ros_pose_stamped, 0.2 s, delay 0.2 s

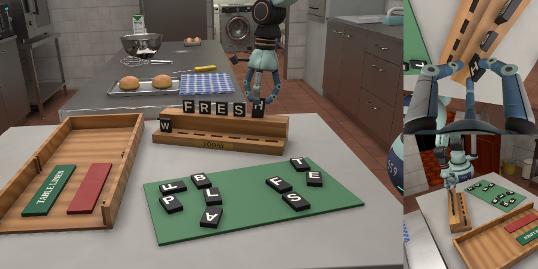R 397 -272 137, 11 7 -99, -36 -93 -10, 36, tips 0 -24 145, 24 11 146, -25 12 146. Base. Camera 596 841 481, -2 -93 -37, -100 4 -4
pose: {position: {x: 0.3974, y: -0.2716, z: 0.1368}, orientation: {x: -0.980, y: 0.188, z: -0.050, w: 0.044}}
gripper: {position: 0.0359}
thumb: {thumb_x: 0.0000, thumb_y: -0.0240, thumb_z: 0.1453}
index: {index_x: 0.0237, index_y: 0.0115, index_z: 0.1462}
middle: {middle_x: -0.0247, middle_y: 0.0123, middle_z: 0.1459}
base: {forward: 0.0000, left: 0.0000, turn_left: 0.000}

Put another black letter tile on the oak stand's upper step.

pose: {position: {x: 0.4057, y: -0.2612, z: 0.1271}, orientation: {x: -0.981, y: 0.190, z: 0.000, w: -0.051}}
gripper: {position: 0.0210}
thumb: {thumb_x: 0.0000, thumb_y: -0.0246, thumb_z: 0.1452}
index: {index_x: 0.0183, index_y: 0.0105, index_z: 0.1445}
middle: {middle_x: -0.0193, middle_y: 0.0112, middle_z: 0.1442}
base: {forward: 0.0000, left: -0.0002, turn_left: 0.000}
